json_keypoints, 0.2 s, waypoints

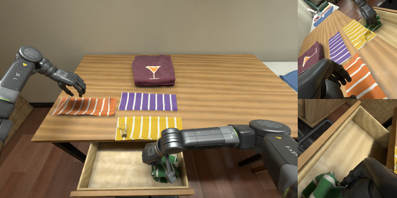R 258 -28 753, 0 -27 -96, 0 96 -27, 0, tips 16 37 125, 22 50 126, 3 52 126, -12 47 122, -28 49 109. L 535 374 921, -1 0 -100, 0 100 0, 30, tips 15 -24 125, 21 -69 125, 4 -70 125, -12 -70 122, -28 -72 109. Base. Head 0 46. Camera 111 3 1375, 65 0 -76, 0 -100 0
{"right": {"points": [258.3, 4.7, 868.8, 258.4, -37.3, 755.9, 258.4, -18.1, 750.5], "thumb": [15.8, 36.7, 124.9], "index": [22.5, 50.3, 125.7], "middle": [3.0, 51.7, 126.2], "ring": [-12.4, 47.4, 121.6], "little": [-27.9, 49.1, 109.4]}, "left": {"points": [535.6, 373.7, 1041.2, 534.9, 398.9, 921.2, 535.0, 348.8, 921.2], "thumb": [14.8, -24.4, 124.7], "index": [21.0, -69.1, 125.4], "middle": [3.9, -69.8, 125.0], "ring": [-12.4, -70.0, 121.6], "little": [-27.5, -71.8, 109.3]}, "base": [0.0, 0.0, 0.000], "head": [0.000, 0.799]}

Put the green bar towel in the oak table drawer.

{"right": {"points": [258.8, 25.8, 851.8, 259.1, -21.1, 740.9, 259.2, -2.1, 734.6], "thumb": [19.0, 69.8, 109.2], "index": [18.6, 31.7, 116.8], "middle": [5.2, 41.2, 120.9], "ring": [-12.3, 47.2, 121.5]}, "left": {"points": [536.0, 373.4, 1041.1, 535.1, 398.6, 921.2, 535.5, 348.6, 921.1], "thumb": [14.8, -24.2, 124.2], "index": [21.1, -70.1, 125.5], "middle": [3.9, -70.1, 125.3], "ring": [-12.4, -69.3, 121.7], "little": [-27.4, -71.9, 109.3]}, "base": [-0.5, 0.2, -0.001], "head": [-0.003, 0.799]}
